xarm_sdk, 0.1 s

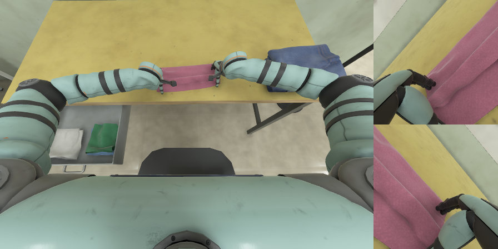R 550 -141 810, 4 1 -100, 99 13 4, 81, tips 12 -12 103, 18 89 104, 3 91 104. L 510 124 811, 4 0 -100, -99 -13 -4, 81, tips 13 11 103, 18 -89 104, 4 -92 105. Base. Head 0 63. Camera 126 0 1323, 32 0 -95, 0 -100 0
right.set_servo_cartesian([550.2, -140.8, 810.5, 177.8, -0.2, 97.4])
right.set_gripper_position(850)
right.move_thumb(12.4, -11.5, 102.7)
right.move_index(17.9, 88.9, 103.9)
right.move_middle(3.4, 91.3, 104.3)
left.set_servo_cartesian([510.3, 123.6, 811.1, -177.8, 0.0, -82.7])
left.set_gripper_position(850)
left.move_thumb(12.8, 10.8, 102.9)
left.move_index(17.7, -88.9, 104.3)
left.move_middle(3.9, -92.0, 105.1)
base.move(0.0, 0.0, 0.0)
head.move(-0.1, 63.0)

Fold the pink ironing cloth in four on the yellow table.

right.set_servo_cartesian([551.8, -140.4, 807.9, 178.1, -0.3, 97.4])
right.move_thumb(12.7, -10.4, 103.1)
right.move_index(17.9, 89.0, 103.9)
right.move_middle(3.6, 86.3, 106.2)
left.set_servo_cartesian([513.0, 123.5, 808.7, -178.0, 0.0, -82.7])
left.move_thumb(12.9, 10.5, 103.0)
left.move_index(17.7, -88.8, 104.4)
left.move_middle(3.7, -90.5, 106.0)
base.move(0.2, -0.1, 0.0)
head.move(-0.1, 62.9)
